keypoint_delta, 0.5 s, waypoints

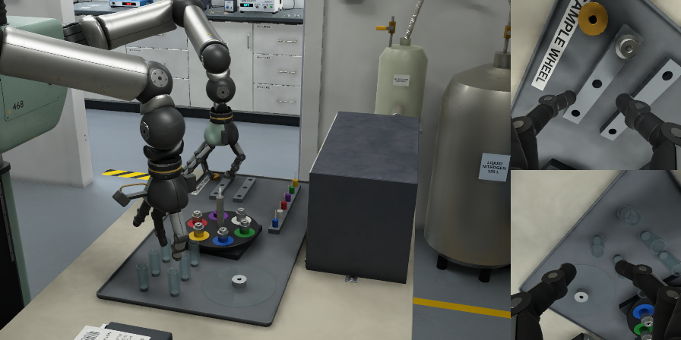R -160 549 951, 0 100 0, -55 -1 84, 40, tips 0 -30 145, 23 101 131, 0 28 147, -23 101 131. L -90 613 1457, -1 100 0, 97 1 24, 40, tips 0 30 145, 23 -98 133, 0 -28 146, -23 -103 129. Base. Camera 670, 0 38 92, 100 0 0

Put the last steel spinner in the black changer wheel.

R500500500502500497498500504t500500500i500502498m500500500r500502498 L515504556503501501494500500t500500500i500496497m500499500r500500500 B500500500
